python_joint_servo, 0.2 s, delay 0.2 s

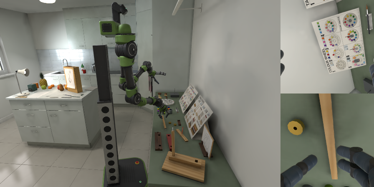R joints -43 1 73 -44 -42 -96, 453 72 864, 16 24 -96, -97 20 -11, 30, tips 0 -24 145, 12 23 146, -12 23 147. L joints 25 -8 137 0 -103 -51, 493 335 1213, 85 -16 -51, -38 48 -79, 126, tips 0 75 145, 12 -74 147, -12 -74 147. Torso joints 829. Base. Camera 21 -1346 1618, 13 94 -32, 99 -14 -3
right.servo_j([-0.755, 0.026, 1.279, -0.769, -0.741, -1.668])
right.gripper.move(0.030)
right.move_thumb(0.000, -0.024, 0.145)
right.move_index(0.012, 0.023, 0.146)
right.move_middle(-0.012, 0.023, 0.147)
left.servo_j([0.430, -0.140, 2.398, -0.002, -1.794, -0.888])
left.gripper.move(0.126)
left.move_thumb(0.000, 0.075, 0.145)
left.move_index(0.012, -0.074, 0.147)
left.move_middle(-0.012, -0.074, 0.147)
torso.move(0.829)
base.move(0.000, 0.000, 0.000)

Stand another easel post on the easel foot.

right.servo_j([-0.739, 0.053, 1.230, -0.713, -0.735, -1.728])
right.gripper.move(0.029)
right.move_middle(-0.012, 0.023, 0.146)
